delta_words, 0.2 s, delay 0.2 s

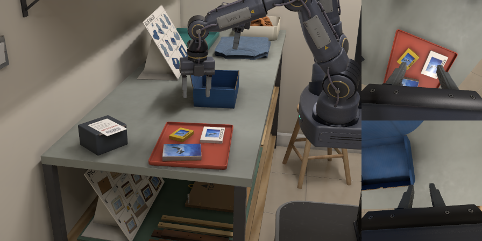R 223 530 1990, -13 99 3, 20 -1 98, 33. L 39 563 1502, -4 100 4, 99 3 12, 67. Base. Camera 1540, -1 40 92, 100 2 0

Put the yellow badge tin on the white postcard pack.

R right 0 L left 42 down 25 near 29 tipnear 2 cw 29 tipright 1 B500500500
